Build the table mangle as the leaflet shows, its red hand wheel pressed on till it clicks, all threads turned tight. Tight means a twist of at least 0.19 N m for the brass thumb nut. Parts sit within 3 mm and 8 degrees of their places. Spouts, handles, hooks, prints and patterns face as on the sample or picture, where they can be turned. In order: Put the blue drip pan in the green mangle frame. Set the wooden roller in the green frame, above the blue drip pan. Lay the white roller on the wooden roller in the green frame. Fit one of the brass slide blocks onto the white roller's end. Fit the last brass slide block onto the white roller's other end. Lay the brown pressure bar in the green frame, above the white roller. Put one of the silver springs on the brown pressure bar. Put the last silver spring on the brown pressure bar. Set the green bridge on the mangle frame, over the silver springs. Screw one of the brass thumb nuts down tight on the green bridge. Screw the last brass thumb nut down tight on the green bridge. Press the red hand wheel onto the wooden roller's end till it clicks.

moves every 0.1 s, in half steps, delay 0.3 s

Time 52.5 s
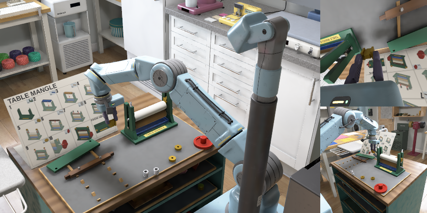C531 R450712581512599493417506444026e509644540

R541416532500496500500
R564448547500496500500
R568502551500496500500
R557546542500496500500
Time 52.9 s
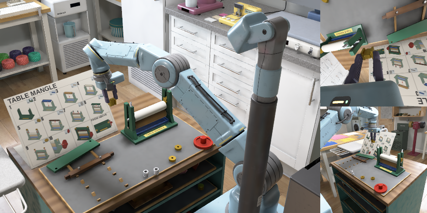C531 R453689582513599493419507442026e510638537

R534558525
R514544510
R502524500
R500508500
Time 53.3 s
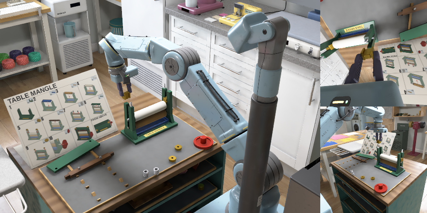C531 R466691592513599493421507440026e518634541

R500500500
hold
hold
R500504500
R500508500
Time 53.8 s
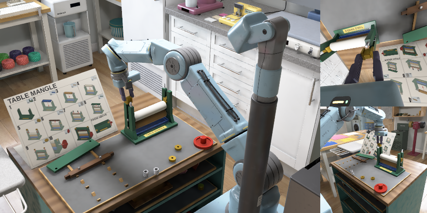C531 R467696593513599494421507440026e519634542

R500512500
R500512500
R500512500
R500510500
hold
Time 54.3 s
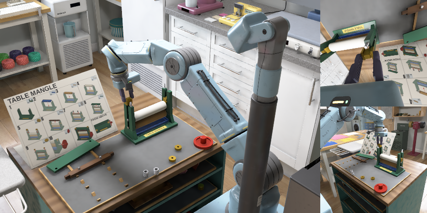C531 R467697593513599494421507440026e519635542

hold
hold
R500520500
R500540500
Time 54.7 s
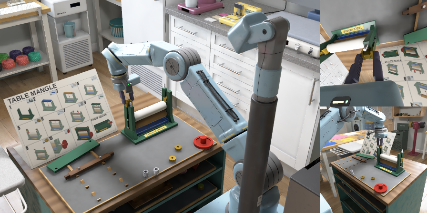C531 R467699593513599494421507440026e519635543

R500556500e502516516
R500558500
R500544500
R500526500
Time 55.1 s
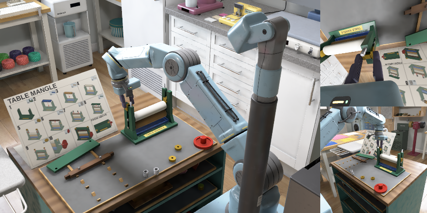C531 R467705593513599494421507440026e519636543

R500510500
hold
hold
R500500500500500500510
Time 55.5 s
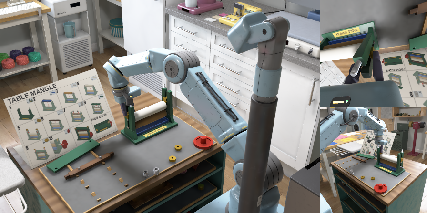C531 R467714593513599494421507440026e519640546

R500500500500500500509
hold
hold
hold
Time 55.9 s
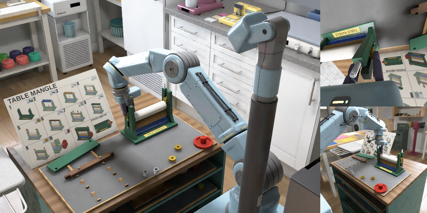C531 R467714593513599494421507440033e519640546

hold
R498480498
R499458492500496500500
R516448471498482502500
R535456448497464507500
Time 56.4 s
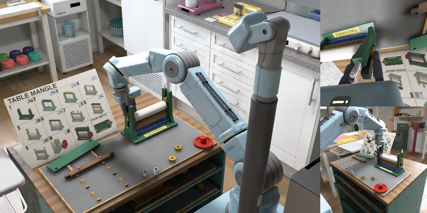C531 R467713593513599494421507440035e519640546

R540476431495450509500
R527500423495442507500
R499520423495438507500
R469528428495436509500
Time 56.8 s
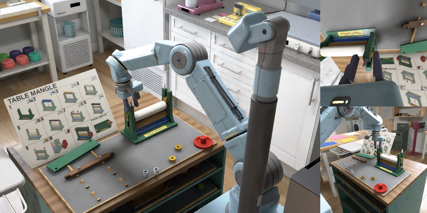C531 R471704585511599495433504426035e524630541

R446536435497438509500
R432540439497438507500
R422542439499438506500
R419542443499440506500
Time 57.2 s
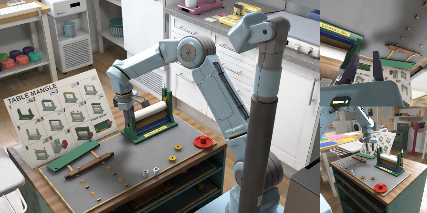C531 R469708569507600496474499404035e530622537

R421542445499442506500
R421544445499440508500e450546503
R426548448501440508500e452548503
R437548455501444506500e453548499
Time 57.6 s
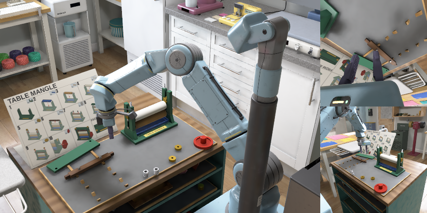C531 R453717557505600498519497402035e520628536

R455544468501456504500e465538499
R477534483501472504500e482526503
R493516495500486502500
hold
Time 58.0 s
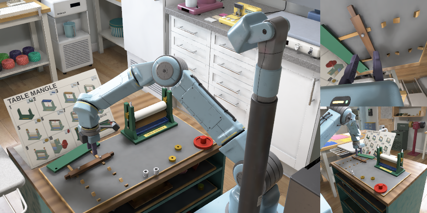C531 R438727546501600500559499419035e509638536

hold
R500500502
R500502502
R500516502
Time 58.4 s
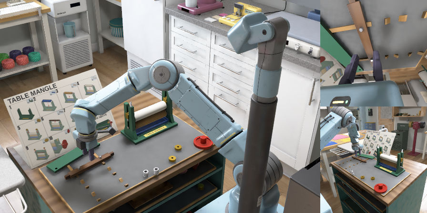C531 R436731545500600500566500425035e507642537

R500530502
R498540502
R498540500
R498532502502502502500
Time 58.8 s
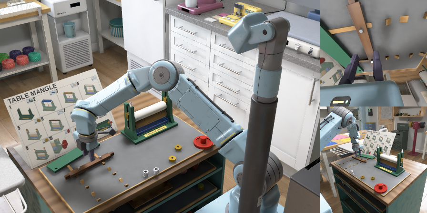C531 R436733545500600500566500425035e507643537

R499522504
R498512502500500500500
hold
hold
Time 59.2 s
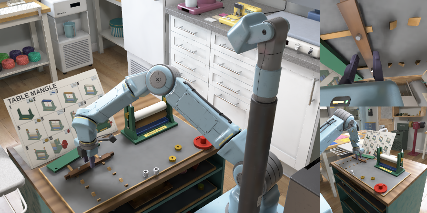C531 R435740546499600501565501424035e504647538

R500498500500500500465
hold
hold
hold
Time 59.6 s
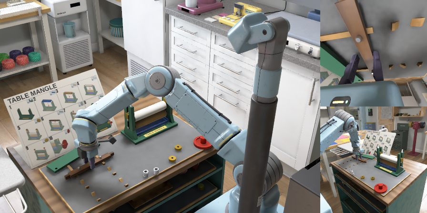C531 R435741546500600500566500424035e504648538

hold
hold
hold
hold
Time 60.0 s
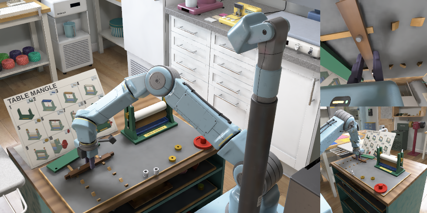C531 R435741546500600500565500424022e504648538

R500486500
R505472503
R525456519
R550448535
R566442547500502500500
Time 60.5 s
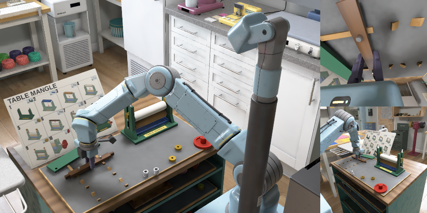C531 R435740546500600500565500424022e504648538

R572442552
R575444554
R575444554500502500500e573456517
R572446552
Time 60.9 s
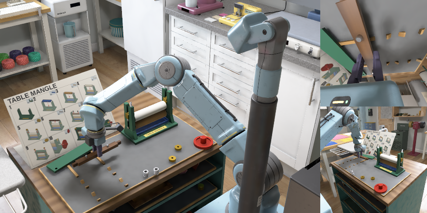C531 R444730552499600501565501424022e513638540

R575446554
R575446554500502500500
R575444554
R572446552
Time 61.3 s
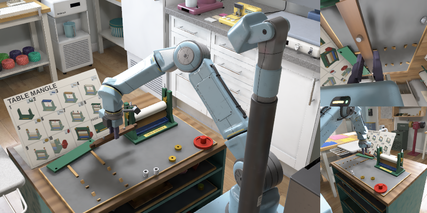C531 R462716565499600501564501423022e532626543

R575446554498502498500
R575446556
R571446556500502500500
R568446561
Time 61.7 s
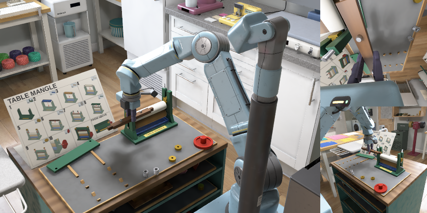C531 R479705577499600501564501423022e546619543

R559448568500502500500
R526462579
R494480584500502498500
R474520573
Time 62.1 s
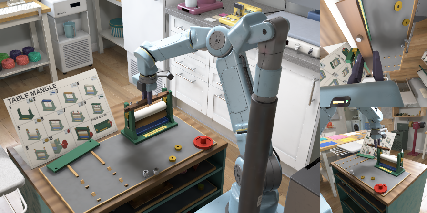C531 R492694587499600501563501422022e554616542

R469554551502502500500
R478560528
R492546511e497526521
R498522500
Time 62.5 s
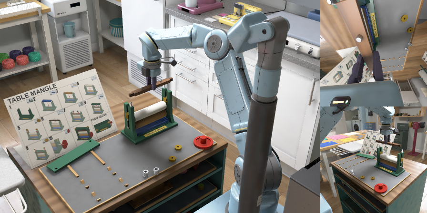C531 R494690604500600500562500421022e551623549

hold
hold
hold
R500508500
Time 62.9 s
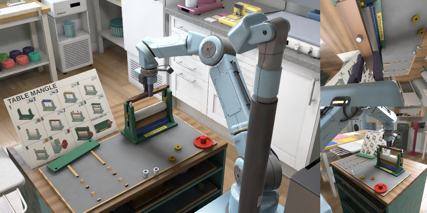C531 R491700608500600501561501421022e549630554

R500516500
R500522500
R500524500
R500530500
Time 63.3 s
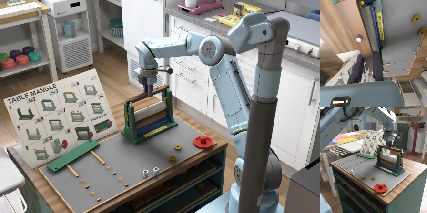C531 R491701608500600501561501421022e548631554

R502536500
R502532500
R500520500
hold
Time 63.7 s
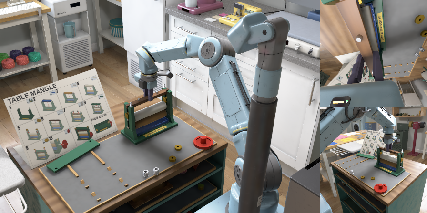C531 R491706608500600501561501421022e548632555

R500502500
hold
hold
hold
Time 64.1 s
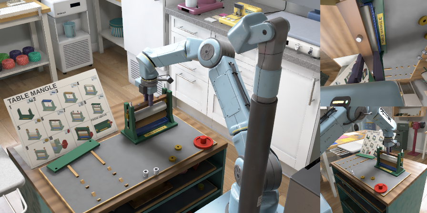C531 R491711608500600501561501421022e548634557

hold
R500502502
hold
hold
R502502500
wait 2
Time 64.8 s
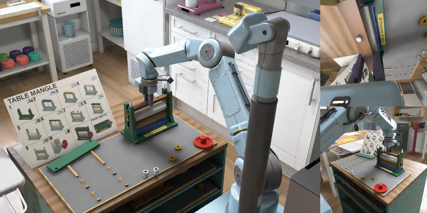C531 R491711608500600501561501421022e548634557

R500502500500500500510
R500502500500500500509
hold
R500500500
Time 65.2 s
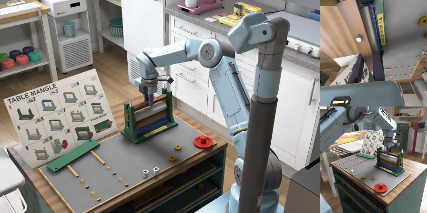C531 R491711608500600501561501421022e548634557

hold
hold
R502472498
R505446493
R522440470
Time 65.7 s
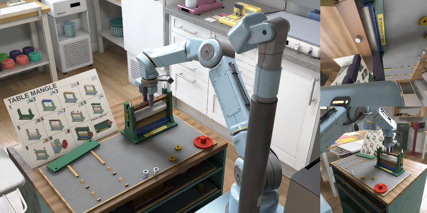C531 R491711608500600501561501421031e548634557

R540454445
R545482421
R535512408
R520536404
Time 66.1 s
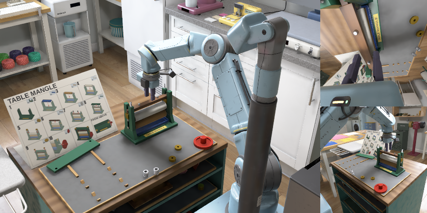C531 R494702603500600501561501421031e551628553

R510544403e512472472
R504548402
R498550403
R494552404
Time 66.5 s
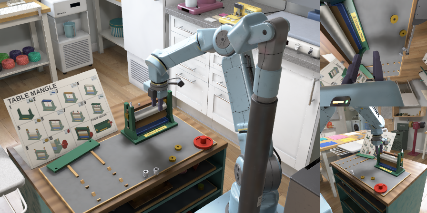C531 R501705584500600501561501421031e558616542

R494552406
R494550408
R494550406
R494554408
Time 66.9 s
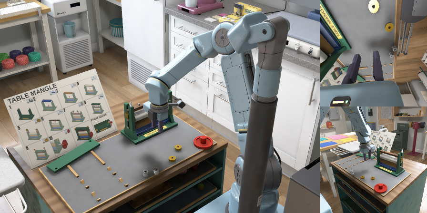C531 R500717563500600501561501421031e556612537

R496552416
R497542438
R498530460
R499516482
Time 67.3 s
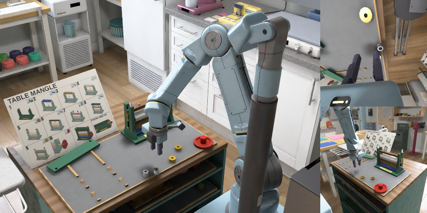C531 R499728543500600501561501421031e547612533

hold
hold
hold
hold
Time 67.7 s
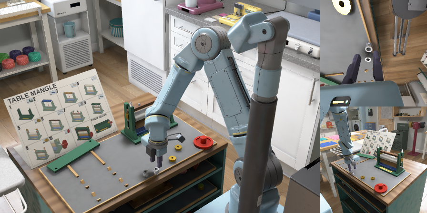C531 R498733536500600501561501421031e540613531

hold
R498514500
R498526500498500500500
R498534500
R498534502
R496530501
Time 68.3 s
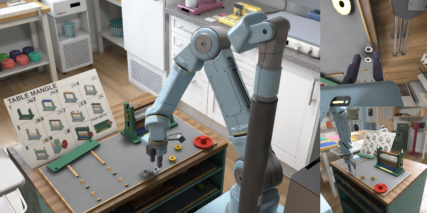C531 R498734536500600501561501421031e539613532

R496520503
hold
R500502502
hold
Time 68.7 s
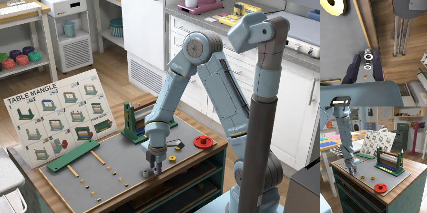C531 R498741536500600500561500421031e534618534

R500500500500502500486
hold
hold
hold
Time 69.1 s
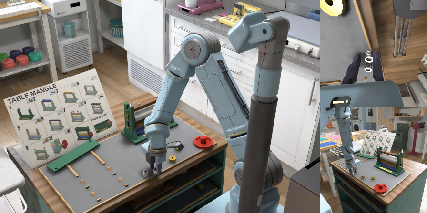C531 R498743537500600500561500421031e533619535

R500500500500500500497
hold
hold
R500486500
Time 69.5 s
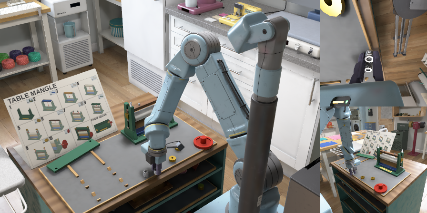C531 R498743537500600500560500420018e533619535

R501470506
R507458531
R513452561
R516448581
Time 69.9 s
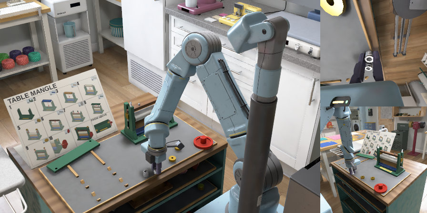C531 R498741537500600500560500420018e533618534

R517448586
R518448592
R520448592
R519448590500498500500
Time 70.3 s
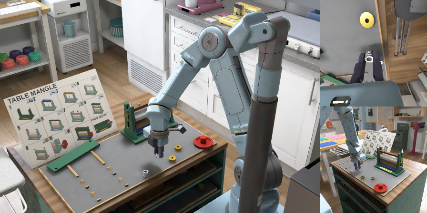C531 R500730550500600500560500420018e546615537

R518450590
R518450590
R519452588
R516452593
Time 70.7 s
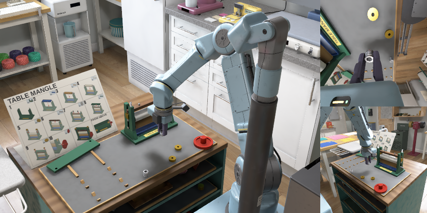C531 R505718569500600500561500421018e557614540

R512454593
R502456597
R490464595
R471480589
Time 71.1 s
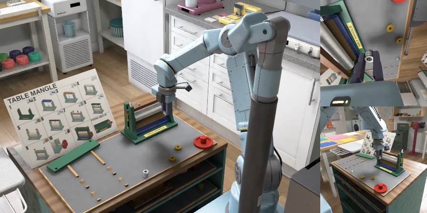C531 R508708589500600500561500421018e562616544

R457494579
R462506556e463554540
R473512534
R488508516
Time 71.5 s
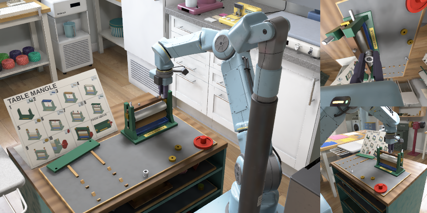C531 R505701609499600500561500421018e559624552

R495504505
hold
hold
R500508500
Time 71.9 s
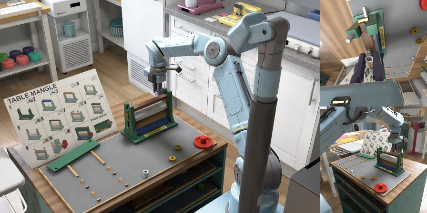C531 R500703615500600500561500421018e553633558

R500514500
R500518500
R500518498
hold
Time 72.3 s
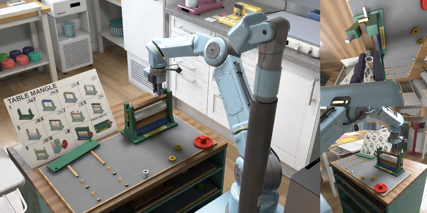C531 R500704615499600500561500421018e553633558

hold
R500502502
hold
hold
